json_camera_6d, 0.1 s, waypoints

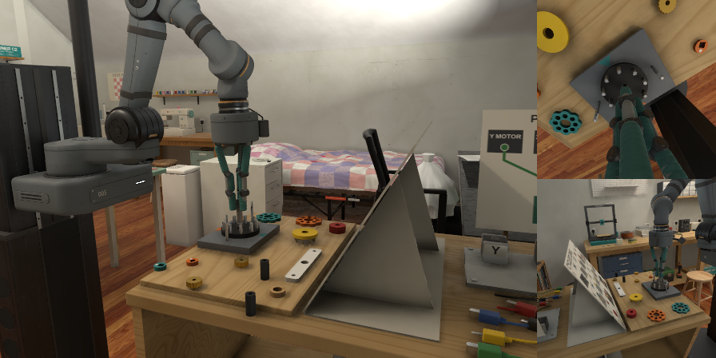R -65 55 897, 4 98 20, -28 20 -94, 11. Base. Camera 330, -2 -98 -20
{"arm": {"position": [-0.065, 0.055, 0.897], "rotation": [0.960, 0.019, -0.281, -0.279, 0.202, -0.939], "gripper": 0.011}, "base": [0.000, 0.000, 0.000]}

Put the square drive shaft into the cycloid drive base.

{"arm": {"position": [-0.064, 0.057, 0.897], "rotation": [0.957, 0.021, -0.290, -0.288, 0.199, -0.937], "gripper": 0.009}, "base": [0.001, 0.000, 0.000]}
